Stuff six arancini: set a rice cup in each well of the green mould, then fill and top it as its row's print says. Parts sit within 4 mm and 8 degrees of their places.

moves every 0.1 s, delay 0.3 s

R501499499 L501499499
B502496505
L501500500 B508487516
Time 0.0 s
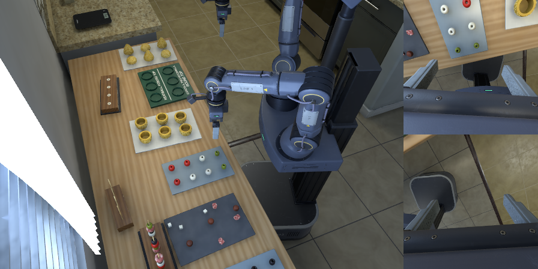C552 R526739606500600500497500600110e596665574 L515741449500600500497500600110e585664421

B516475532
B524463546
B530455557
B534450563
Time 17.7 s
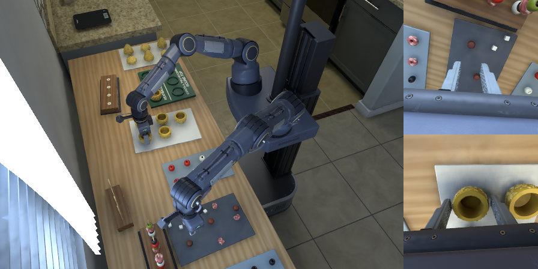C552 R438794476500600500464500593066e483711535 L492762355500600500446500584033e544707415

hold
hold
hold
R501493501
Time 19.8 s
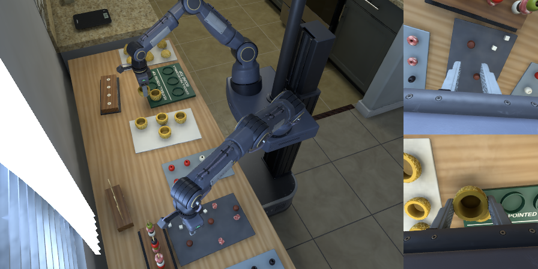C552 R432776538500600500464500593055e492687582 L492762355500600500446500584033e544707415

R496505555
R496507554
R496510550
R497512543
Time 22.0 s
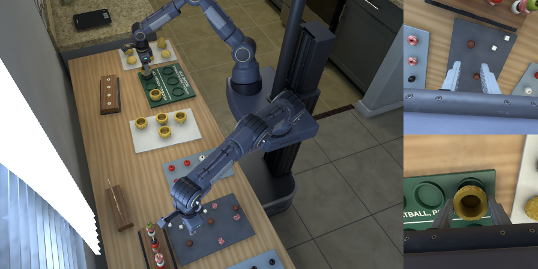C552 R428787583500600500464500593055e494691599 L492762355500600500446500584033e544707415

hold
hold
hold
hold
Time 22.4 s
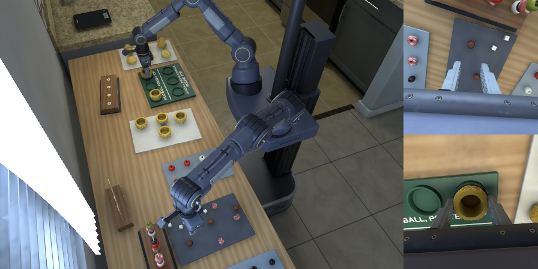C552 R428792583500600500464500593055e493692599 L492762355500600500446500584033e544707415

hold
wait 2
R501493500
R501485500
R500473500
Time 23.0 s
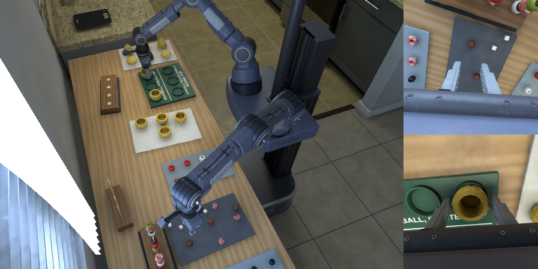C552 R428792583500600500464500593067e493692600 L492762355500600500446500584033e544707415

R501466497
R502471481
R502481463
R502492452
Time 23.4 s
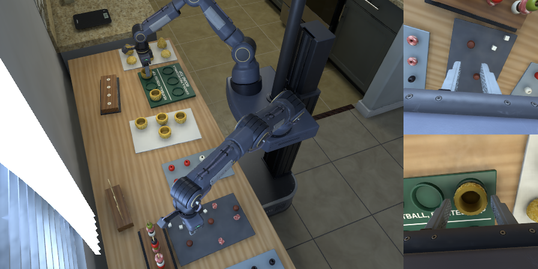C552 R428784583500600500464500593067e496688599 L492762355500600500446500584033e544707415

R503498449
R503501448
R503502449
R503503447
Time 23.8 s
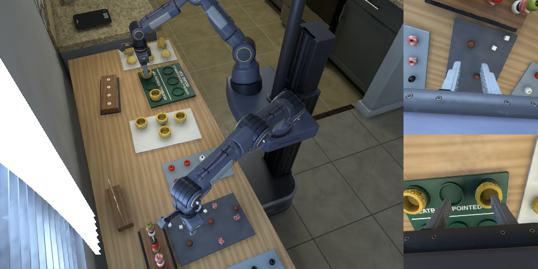C552 R428777567500600500464500593067e495687591 L492762355500600500446500584033e544707415

R503503448
R502504450e487511476
R503505450
R503506449
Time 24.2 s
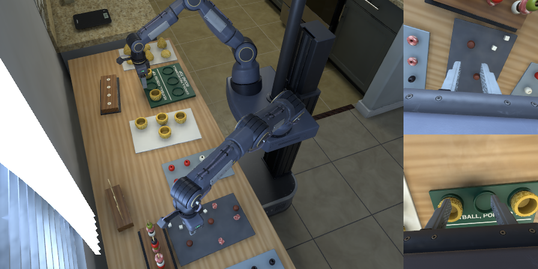C552 R429778545500600500464500593067e490689581 L492762355500600500446500584033e544707415

R502506449
R502507450
R503508449
R503508454
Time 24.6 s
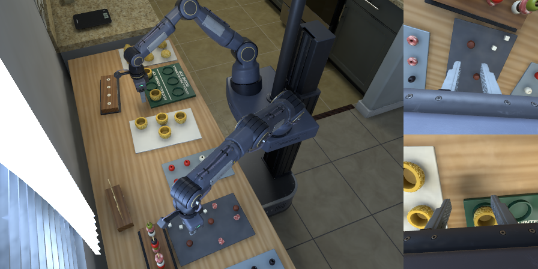C552 R430781523500600500464500593067e485694568 L492762355500600500446500584033e544707415

R503509460
R501508473
R501507485
R501504495
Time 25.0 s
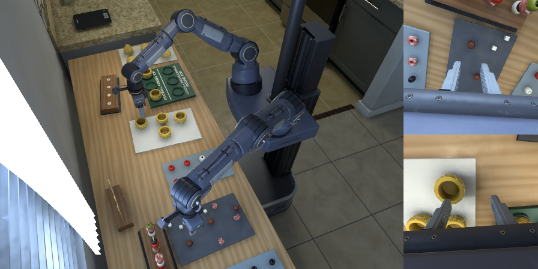C552 R430785503500600501464500593067e482700554 L492762355500600500446500584033e544707415

hold
hold
R500499501
hold
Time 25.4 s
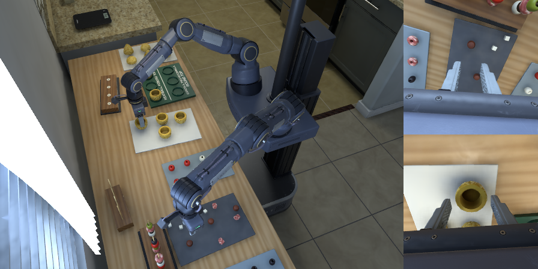C552 R431787496500600500464500593067e482703550 L492762355500600500446500584033e544707415

hold
R501502502
R500506502
R500511502
R500514501
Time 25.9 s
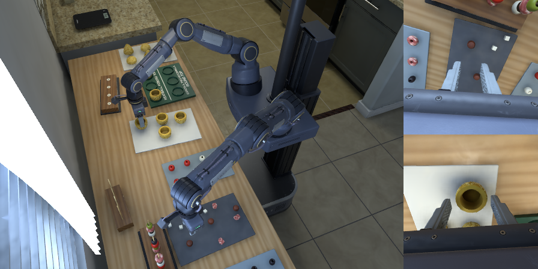C552 R431788496500600500464500593067e482703550 L492762355500600500446500584033e544707415

R501512501
R501507501
R501503501
hold
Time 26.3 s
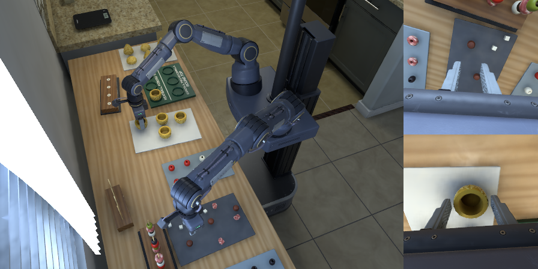C552 R430793496500600500464500593067e480705550 L492762355500600500446500584033e544707415

hold
R501499501499500500487
hold
hold
hold
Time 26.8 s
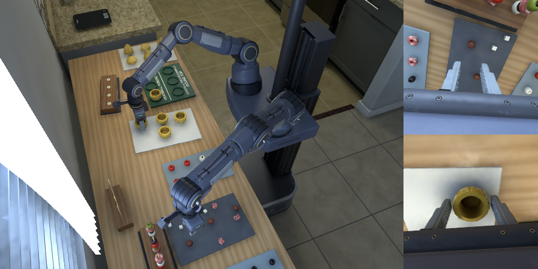C552 R430794496500600500464500593067e480705550 L492762355500600500446500584033e544707415

hold
hold
hold
hold
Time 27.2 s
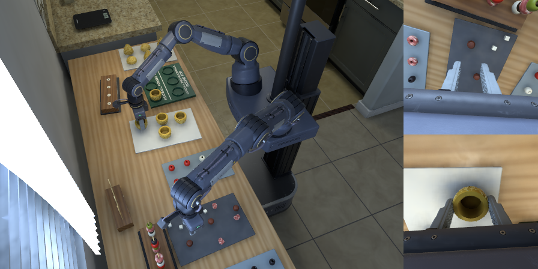C552 R430794496500600499464501593055e480705550 L492762355500600500446500584033e544707415

hold
hold
R501500502
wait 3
R500493502
R501484505
R504475515
R508471528e508478525
R510473541e510475535
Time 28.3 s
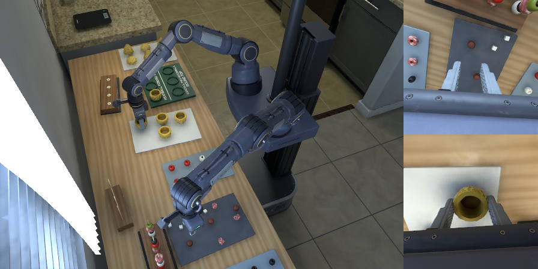C552 R430791497500600499464501593055e481704551 L492762355500600500446500584033e544707415

R512478550
R514483554
R515486554501500500500
R514489554
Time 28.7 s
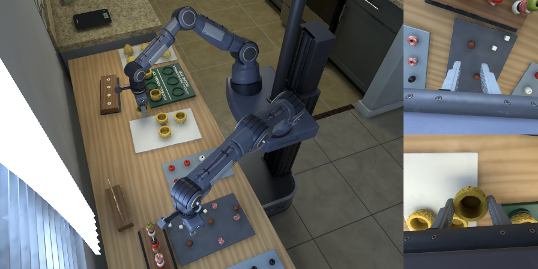C552 R434781512500600499464501593055e486693565 L492762355500600500446500584033e544707415

R514491555
R514493555
R514495554
R515497555
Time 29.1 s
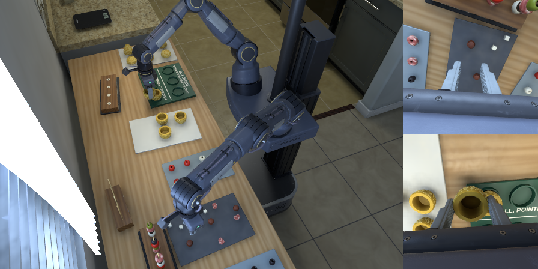C552 R440776535499600500464500593055e496683580 L492762355500600500446500584033e544708415

R515498557
R515499557
R514501555
R514505555
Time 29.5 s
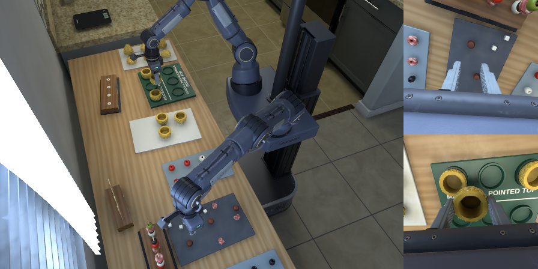C552 R446775559499600500464500593055e507677592 L492762355500600500446500584033e544708415

R514508553
R513513549
R511517541
R507517527e498506511
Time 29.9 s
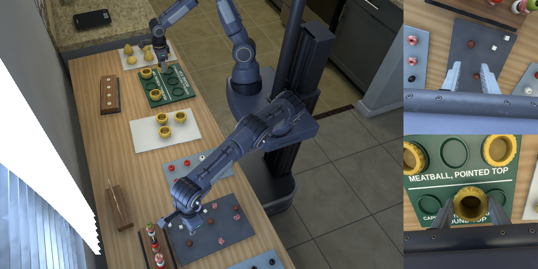C552 R452777582500600500464500593055e515674599 L492762355500600500446500584033e544708415

R504515514
R502509505
hold
hold
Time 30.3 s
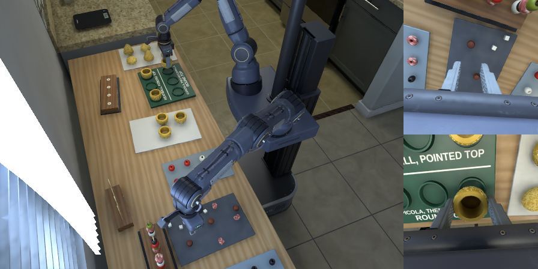C552 R455784594500600500464500593055e516676603 L492762355500600500446500584033e543708415

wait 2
R501504500
R501509500
R501513500
R501513500
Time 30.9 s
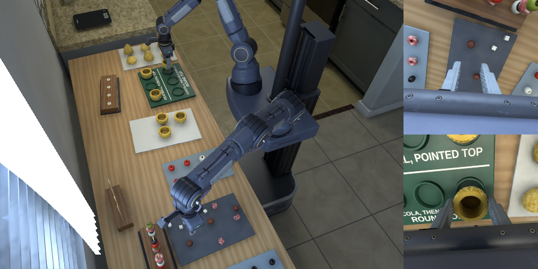C552 R455785594500600500464500593055e515676603 L492762355500600500446500584033e543708415

R501511500
R501508500500500500512
hold
hold
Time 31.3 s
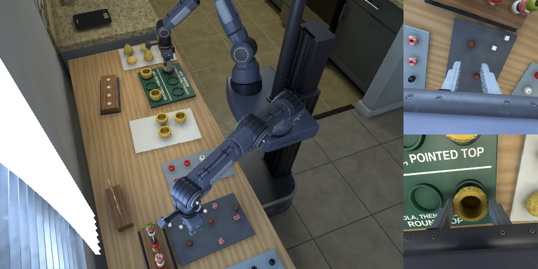C552 R455790594500600500464500593055e512678604 L492762355500600500446500584033e543708415

hold
R501500501
hold
hold
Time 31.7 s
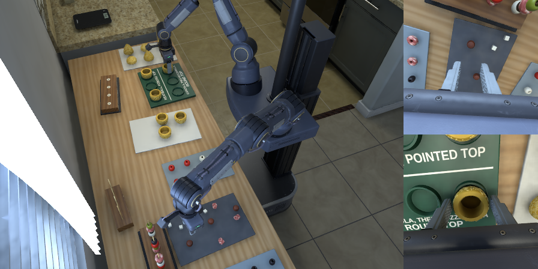C552 R455792594500600500464500593067e511679604 L492762355500600500446500584033e544708415

hold
R501493500
R501485500
R501473498
R500466493
R500472476
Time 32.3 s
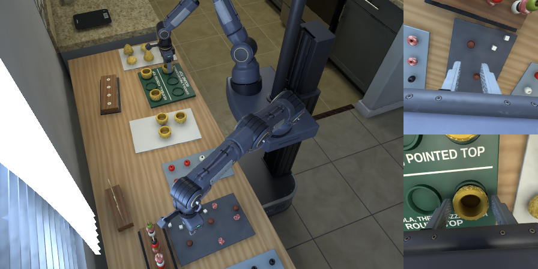C552 R455789594500600500464500593067e513678603 L492762355500600500446500584033e543708415

R500481459
R501491449
R501497448
R501500447499500500500
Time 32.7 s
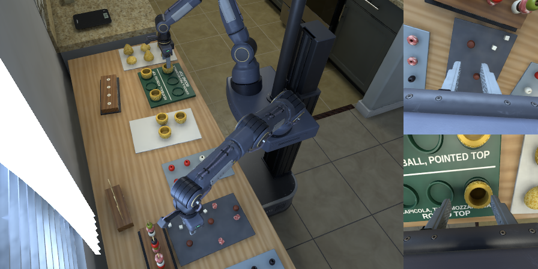C552 R455778584500600500464500593067e517674600 L492762355500600500446500584033e543708415

R501501447
R501503448
R500503448
R500504447
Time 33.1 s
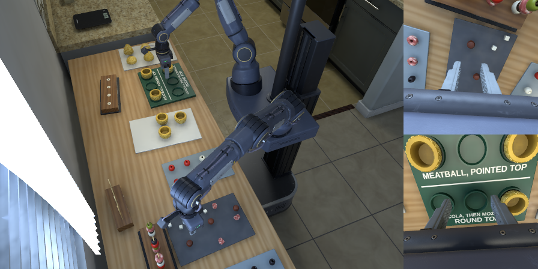C552 R455777562500600500464500593067e512674594 L492762355500600500446500584033e543708415

R500505448e477511477
R501506449e477513475
R501507449
R501508448
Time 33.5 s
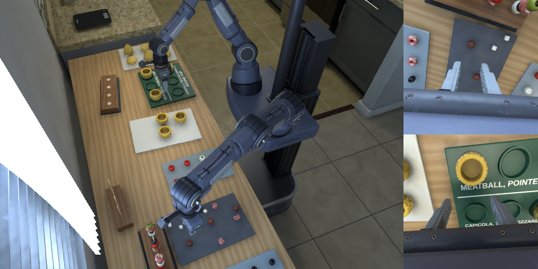C552 R455779539500600500464500593067e502678585 L492762355500600500446500584033e544707415

R500508449
R500509453
R501509461
R501509473
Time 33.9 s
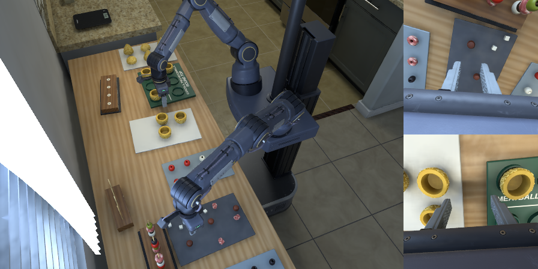C552 R455783517500600500464500593067e494683571 L492762355500600500446500584033e544708415

R500507484
R500504494
hold
hold
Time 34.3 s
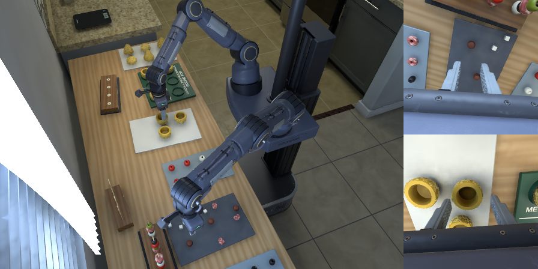C552 R454787504500600500464500593067e490688562 L492762355500600500446500584033e544707415

hold
R500503501
R500507501
R500511501
R501513501
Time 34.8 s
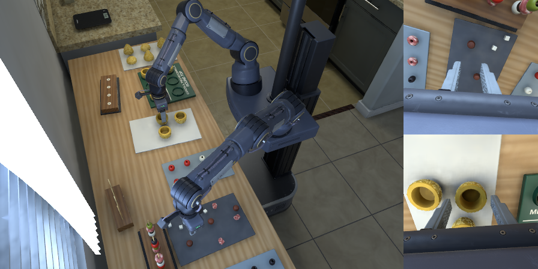C552 R455787503500600500464500593067e490688561 L492762355500600500446500584033e544708415

R501511502
R501507502
R501503501
R501501501
